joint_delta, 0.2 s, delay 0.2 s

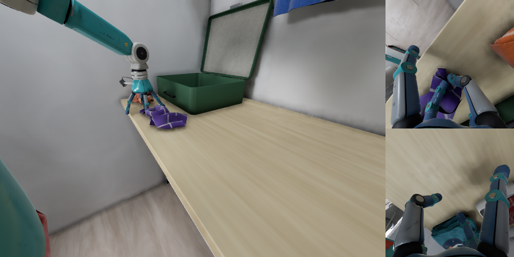R joints 108 56 -96 98 -69 77 -21, 473 -191 992, 0 0 -100, -17 -98 0, 44, tips 0 -29 123, 93 0 111, 0 29 123, -94 0 110. L joints 71 83 -97 72 -72 62 70, 455 584 817, 0 0 -100, 34 94 0, 0, tips 0 3 123, 76 0 122, 0 -10 122, -81 0 120. Torso joints 405. Base. Head 40 28. Camera 147 58 1025, 68 57 -47, 64 -77 0

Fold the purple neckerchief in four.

R500500500500500500500501t500500500i503500497m500500500r498500498 L523522506525494527511500t500474477i500500500m500536468r496500498 E499500
